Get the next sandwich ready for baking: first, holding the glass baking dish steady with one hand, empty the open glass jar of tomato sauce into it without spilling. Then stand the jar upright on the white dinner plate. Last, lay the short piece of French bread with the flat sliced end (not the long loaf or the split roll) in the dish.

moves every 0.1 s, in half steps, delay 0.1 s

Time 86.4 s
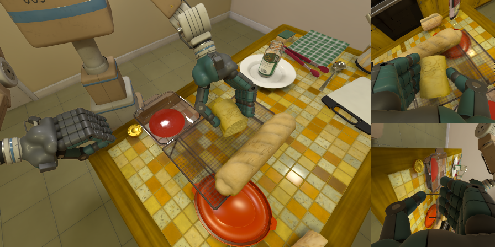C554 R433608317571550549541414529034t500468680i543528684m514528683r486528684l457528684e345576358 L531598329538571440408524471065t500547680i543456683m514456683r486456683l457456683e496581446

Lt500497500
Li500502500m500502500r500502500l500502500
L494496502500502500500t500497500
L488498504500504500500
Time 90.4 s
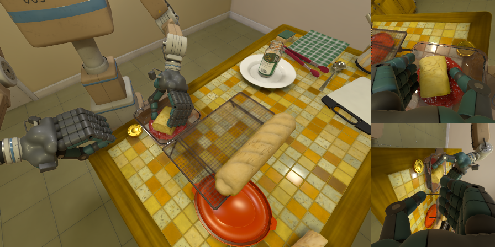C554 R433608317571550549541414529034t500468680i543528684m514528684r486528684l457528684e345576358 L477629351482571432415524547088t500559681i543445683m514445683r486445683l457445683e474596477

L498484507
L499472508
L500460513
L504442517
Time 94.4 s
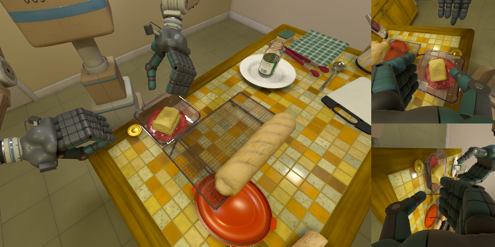C554 R433608317571550549541414529034t500468680i543528684m514528684r486528684l457528684e345576358 L480598362482571432415524547088t500559681i543445683m514445683r486445683l457445683e506563488

hold
hold
hold
hold
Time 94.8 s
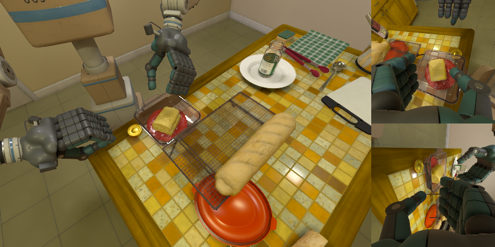C554 R433608317571550549541414529034t500468680i543528684m514528684r486528684l457528684e345576358 L480598362482571432415524547088t500559681i543445683m514445683r486445683l457445683e506563488

hold
hold
hold
hold
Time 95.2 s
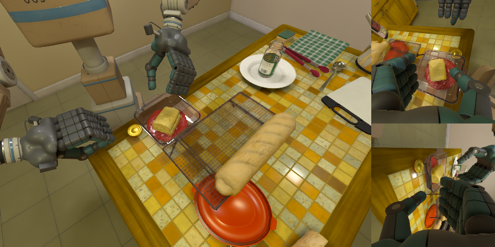C554 R433608317571550549541414529034t500468680i543528683m514528684r486528683l457528683e345576358 L480598362482571432415524547088t500559681i543445683m514445683r486445683l457445683e506563488

hold
hold
hold
hold
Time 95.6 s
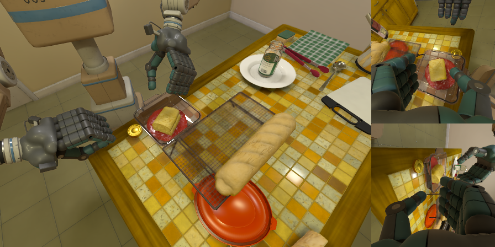C554 R433608317571550549541414529034t500468680i543528684m514528684r486528684l457528683e345576358 L480598362482571432415524547088t500559681i543445683m514445683r486445683l457445683e506563488

done
